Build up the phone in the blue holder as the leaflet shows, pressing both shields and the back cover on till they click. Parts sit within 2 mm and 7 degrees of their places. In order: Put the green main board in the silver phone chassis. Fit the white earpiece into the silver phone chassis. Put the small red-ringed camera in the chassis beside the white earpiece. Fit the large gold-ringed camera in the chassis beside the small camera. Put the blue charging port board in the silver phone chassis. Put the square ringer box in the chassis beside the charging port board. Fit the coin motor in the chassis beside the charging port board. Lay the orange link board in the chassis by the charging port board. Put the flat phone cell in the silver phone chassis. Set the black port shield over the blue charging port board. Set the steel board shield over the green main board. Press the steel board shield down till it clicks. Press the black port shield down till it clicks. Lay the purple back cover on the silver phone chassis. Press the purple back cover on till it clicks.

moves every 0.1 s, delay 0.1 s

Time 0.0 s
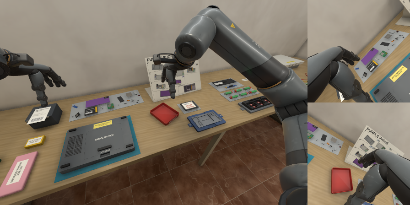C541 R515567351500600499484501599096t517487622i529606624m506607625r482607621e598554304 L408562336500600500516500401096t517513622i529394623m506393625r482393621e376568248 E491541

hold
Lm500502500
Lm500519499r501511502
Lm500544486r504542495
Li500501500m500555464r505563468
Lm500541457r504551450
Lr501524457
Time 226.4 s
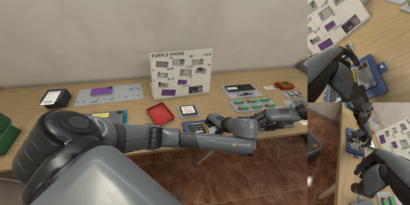C550 R632628321500600500407500537021t517528624i525566625m506566625r486566621e612571240 L580644330500600500525500403031t517486609i527421610m506456575r487460566e497607299 E536549

L499493500500517500500
L499495500500518500500
L498495500500516500500
L498496500500512500500
L498498500500508500500
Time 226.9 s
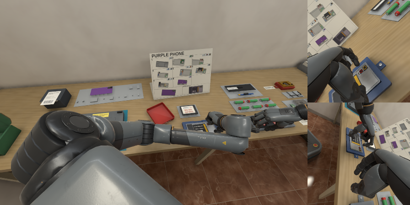C550 R632628321500600500407500537021t517528624i525566625m506566625r486566621e612571240 L580641330500600500496500400031t517486609i527421610m506456575r487460566e490609304 E536549

L499499500500504500500
L499500500
hold
L500500500
hold
Lt514492504i501493502m500500506r500500501
Lt537473502i503469504m500489531r500501515
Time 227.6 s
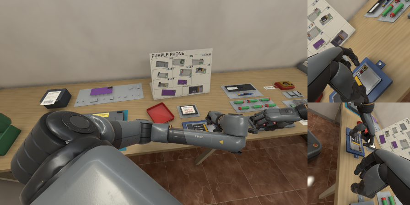C550 R632628321500600500407500537021t517528624i525566625m506566625r486566621e612571240 L579640330500600500490500400031t517486609i527421610m506456575r487460566e487609306 E536549

Lt550451490i505452498m500446549r499474547
Lt538436472i505453489m500403527r494424546
Lt505434463i503471486m500404494r492403517
Li502487490m500442476r493421483
Lt487480488i501493494m500489492r497471486
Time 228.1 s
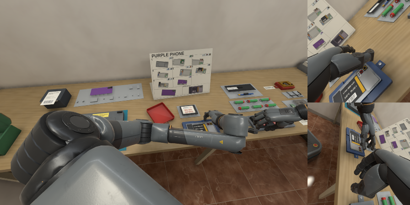C550 R632628321500600500407500537021t517528624i525566625m506566625r486566621e612571240 L579640330500600500490500400036t575419587i532366605m506367618r482393620e487609306 E536549

Lt494499501i499506506r499494494
Lt497514510i496537524m500541519r503524514
Lt489528513i493570527m500585502r506567512
Lt477539508i492578514m500592468r508591479
Lt468542498i495555501m500559451r505570454
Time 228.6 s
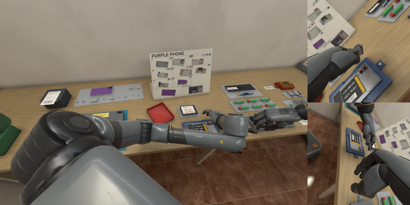C550 R632628321500600500407500537021t517528624i525566625m506566625r486566621e612571240 L579640330500600500490500400000t558411584i529396624m506397625r482390618e487609306 E536549

Lt474531493i498525496r502530454
Lt485515495i499508498m500503487
Lt491505494i500501500m500501496r500500492
L500501500t493502496i500501500r500500497
L500506501t498502499i500502499
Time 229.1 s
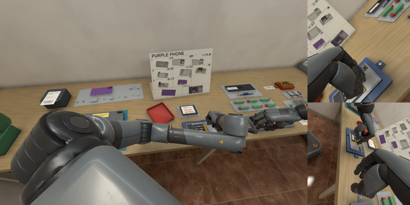C550 R632628321500600500407500537021t517528624i525566625m506566625r486566621e612571240 L579640330500600500490500400000t526455584i524450625m506456575r487460568e487609306 E536549

L500511501t499501498i500502499
L500511501t499500498
L500507500i500499500e498499502
L500503500t499498498
Li500498501
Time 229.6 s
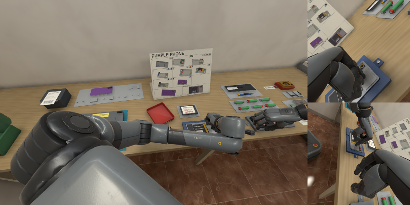C550 R632628321500600500407500537021t517528624i525566625m506566625r486566621e612571240 L579645331499600500490500400000t525458582i523454623m506456575r487460567e487610305 E536549

hold
Lt499498498i500499500
L500500500
L500502498
L499505497
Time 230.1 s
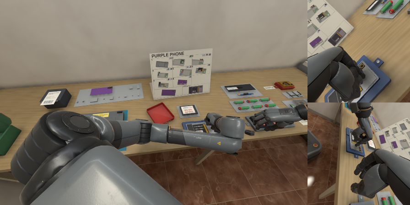C550 R632628321500600500407500537021t517528624i525566625m506566625r486566621e612571240 L579645331500600500490500400000t524457581i523453624m506456575r487460567e487610306 E536549

L499507497
L499506498i500499501
L499509497499501500500i500498501
L499511497i500499500
L499512497i500501500
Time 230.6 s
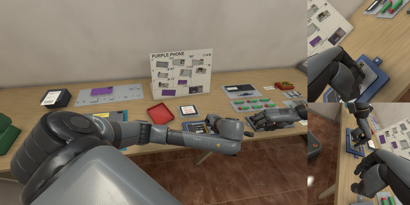C550 R632628321500600500407500537021t517528624i525566625m506566625r486566621e612571240 L580646330501600501490501401000t524456581i524452624m506456575r487460567e486610305 E536549

hold
L499513497
hold
hold
L501502500499500501500i500502499
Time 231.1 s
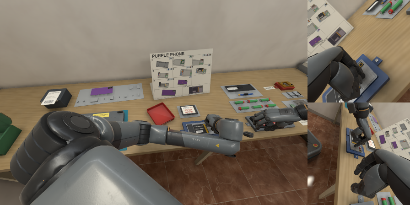C550 R632628321500600500407500537021t517528624i525566625m506566625r486566621e612571241 L580646330502600502490502401000t524456580i524452624m506456575r487460567e486610305 E536549

L500502500498500502500
L501498501i500503499
L499492502i500499500
L496487502i500500501
L491487501
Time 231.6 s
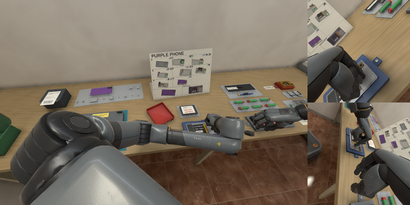C550 R632628321500600500407500537021t517528624i525566625m506566625r486566621e612571240 L579644330500600500490500401000t523456581i523453624m506456575r487460567e486610306 E536549

R499500501 L481491501
L473495500i500501500
L464498500i500499501
L460499499
L462500499e465506502
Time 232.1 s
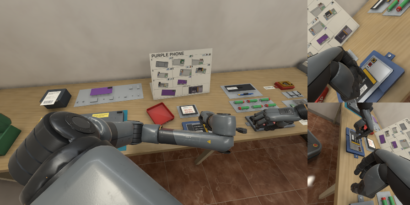C550 R632628321500600500407500537021t517528624i525566625m506566625r486566621e612571240 L567641330500600500490500401000t524456580i523453624m506456575r487460567e476613306 E536549

L467501499
R501500499 L475503499
L482505500
L490507500
L496507500
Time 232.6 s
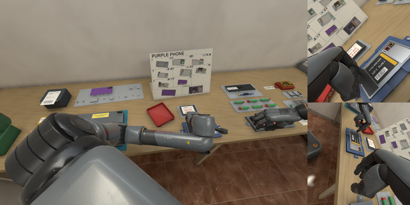C550 R632628321500600500407500537021t517528624i525566625m506566625r486566621e612571240 L551641330500600500490500401000t524456580i524452624m506456575r487460567e460616306 E536549

hold
hold
hold
L500501499
L500507498
